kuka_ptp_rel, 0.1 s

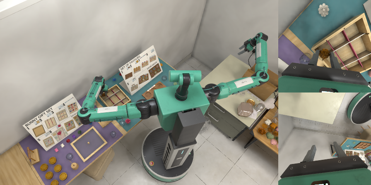R joints 87 89 -73 64 -69 95 106, 475 -751 282, 28 36 -89, -79 61 0, 62. L joints 71 83 -86 106 84 -77 3, 473 520 76, 0 0 -100, -35 -94 0, 37. Torso joints 651. Base. Camera -562 411 1630, 53 -11 -84, -24 -97 -2

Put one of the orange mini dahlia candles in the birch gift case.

L: PTP_REL {A1 -0.61, A2 -0.22, A3 -0.30, A4 -0.08, A5 -0.38, A6 0.82, A7 0.23}
L: GRIP(27.4)
